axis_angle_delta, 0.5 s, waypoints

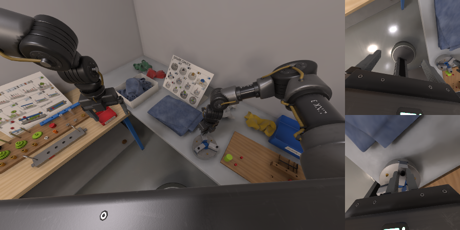R 461 -226 107, 0 0 -100, 39 -92 0, 21. L 431 238 369, 0 0 -100, 22 -97 0, 110. Base. Camera 124 -4 760, 60 -3 -80, -6 -100 0

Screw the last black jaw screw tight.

right position: -0.1 0.0 0.1; rotation: 0.00 0.00 1.00 69.3
left position: 0.0 0.0 0.0
base: 0.0 0.0 0.0
